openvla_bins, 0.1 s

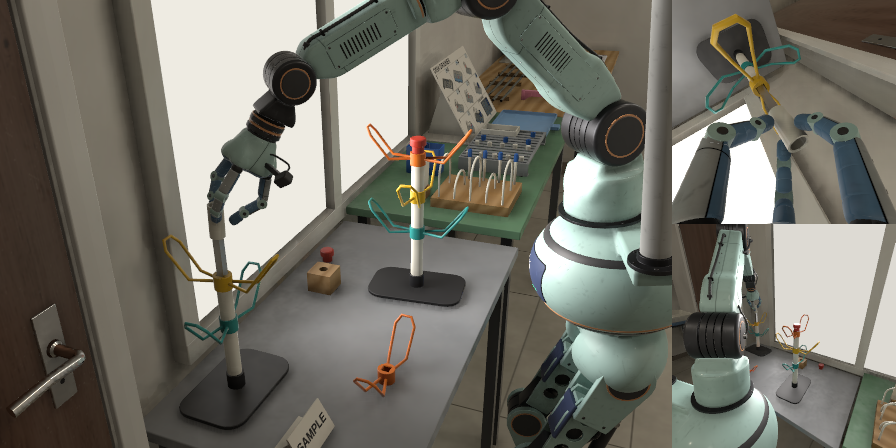R -190 -20 1141, -46 84 27, -86 -35 -38, 28, tips 0 -22 147, 19 11 147, -19 11 146. Base. Camera 830, -4 -90 -43

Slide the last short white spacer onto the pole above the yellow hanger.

129 140 134 128 128 129 22 128 128 128 128 128 128 128 128 128 128 128 128
